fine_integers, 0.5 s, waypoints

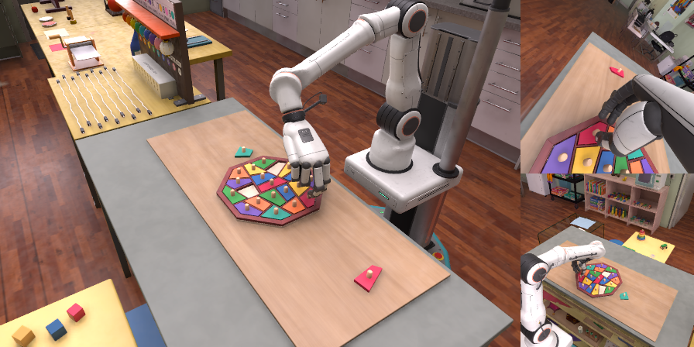R 513 101 76, 0 2 -100, 15 99 2, 25, tips 21 43 177, 34 90 178, 9 89 178, -14 57 91, -30 55 83. Base. Camera 1097 796 797, -41 -69 -60, -85 52 -1
51258,10068,7553,-2385,-31319,-250,2498,2099,4310,17664,3376,8964,17840,866,8913,17765,-1370,5664,9114,-3013,5496,8259,0,0,0

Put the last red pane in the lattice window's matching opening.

54281,28840,9135,-7397,-30525,-138,2496,2098,4349,17663,3374,8922,17839,863,8851,17773,-1371,5653,9324,-2947,5537,8423,-8,-11,1
